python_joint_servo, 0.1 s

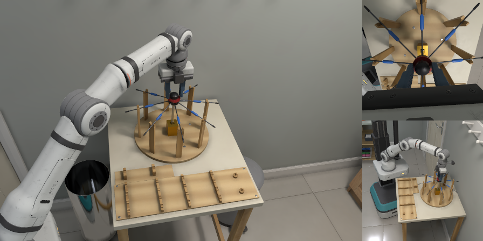R joints -22 43 42 0 95 126, 676 249 203, 0 0 -100, 97 -24 0, 39. Torso joints 285. Camera 235 -482 880, 40 61 -69, 87 -50 6
arm.servo_j([-0.383, 0.746, 0.740, 0.001, 1.658, 2.194])
arm.gripper.move(0.039)
torso.move(0.285)

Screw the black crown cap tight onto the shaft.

arm.servo_j([-0.384, 0.745, 0.744, 0.000, 1.656, 1.716])
